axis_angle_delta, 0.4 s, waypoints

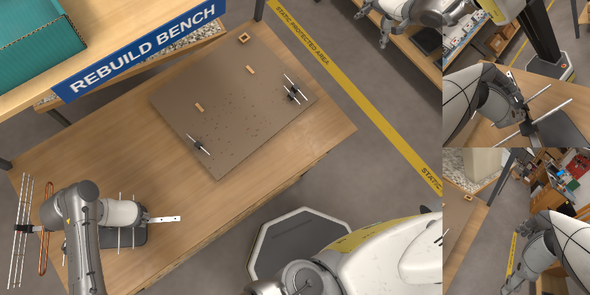R 632 -298 275, 0 0 -100, 100 0 0, 104, tips 9 -10 133, 25 112 135, 7 113 135, -11 113 131. L 401 548 157, 2 0 -100, 34 94 1, 12, tips 16 -34 134, 25 -63 134, 7 -62 134, -11 -46 60. Base. Camera 231 357 1098, 28 -12 -95, -39 -92 0

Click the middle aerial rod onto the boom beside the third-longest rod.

right position: 0.0 0.1 0.0
left position: 0.0 0.2 0.7; rotation: -0.09 0.27 0.96 0.5; gripper: 0.1; thumb: 0.2 -2.4 -0.9; index: -0.1 0.8 -0.3; middle: -0.1 1.1 -0.4; ring: 0.0 0.1 0.1
base: 0.0 0.0 0.0
